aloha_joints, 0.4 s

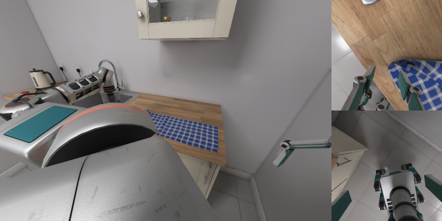R joints 118 5 -87 93 -102 115 -129, 416 44 1132, 0 0 -100, 0 -100 0, 144. L joints 94 139 -83 100 -132 122 9, 40 787 979, 0 0 -100, 100 1 0, 51. Torso joints 282. Camera 87 82 1392, 35 78 -51, 91 -41 0
[1.636, 2.422, -1.449, 1.739, -2.308, 2.127, 0.162, 0.35, 2.055, 0.090, -1.520, 1.620, -1.775, 2.002, -2.248, 1.00, 0.282]

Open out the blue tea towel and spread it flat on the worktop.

[1.590, 2.395, -1.393, 1.730, -2.290, 2.158, 0.166, 0.35, 2.056, 0.090, -1.520, 1.621, -1.775, 2.002, -2.247, 1.00, 0.282]
